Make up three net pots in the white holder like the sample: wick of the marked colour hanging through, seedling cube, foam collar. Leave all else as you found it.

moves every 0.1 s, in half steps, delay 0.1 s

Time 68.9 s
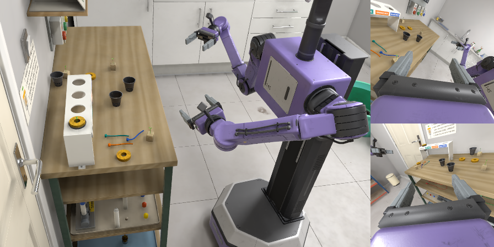C539 R523696646437516424424505564094e597740635 L519683505458516590582463545094e612635433

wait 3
R496502501502502499500
R494506502504504499500
R490508503506506498500e491502495
R488510504507506499500e487504493
R485510507509508498500e483504491
R482514509510510497500e483502491
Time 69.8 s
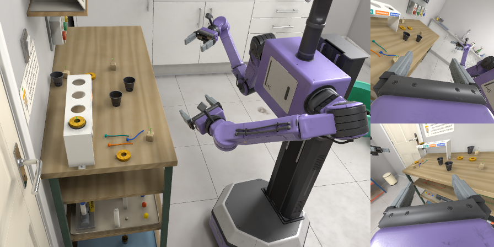C539 R522698646435519426425504566094e596740634 L519683505458516590582463545094e612635433

R480516511512512496500e481502489
R479516512512514496500e477504487
R477516516515516496500e474504487
R475518520516518495500e473502486
R473518521518518493500e470502485
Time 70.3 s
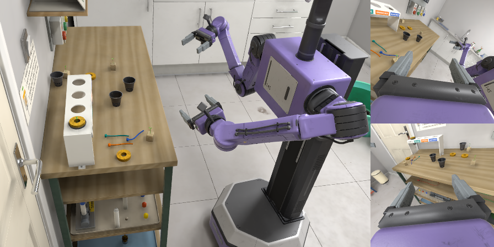C539 R517701649430527434432500573094e591741632 L519683505458516589582463545094e612635433

R473518524518520493500e468502482
R473518527519522492500e465502482
R475518530518524491500e464500480
R475516533518526491500e460500478
R477516536520528489500e458498477
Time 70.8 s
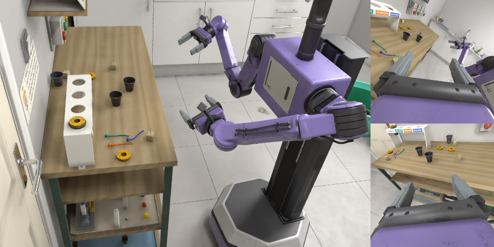C539 R512704653423537448442493581094e585741628 L519683505458516589582463545094e612635433

R480514539520530489500e456496477
R485512542518530488500e454494475
R489510544517532486500e452492475
R493508546516534485500e450488473
R497506548516536485500e449486472
